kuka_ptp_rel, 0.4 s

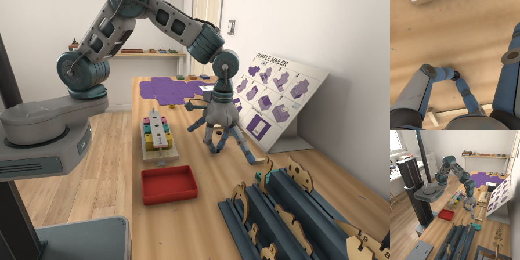R joints -38 62 35 92 0 53 -56, 583 -77 819, 0 0 -100, 85 53 0, 12, tips 0 -16 158, 124 0 138, 0 15 158, -124 0 138. Torso joints 519. Base. Camera 357 -639 1186, 23 86 -46, 97 -23 5

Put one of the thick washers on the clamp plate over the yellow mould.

GRIP(0.0)
SET_thumb({thumb_x 0.0, thumb_y 5.5, thumb_z -2.7})
SET_index({index_x -5.2, index_y 0.0, index_z 4.0})
SET_middle({middle_x 0.0, middle_y -3.6, middle_z -3.5})
SET_ring({ring_x 5.5, ring_y 0.0, ring_z 6.4})
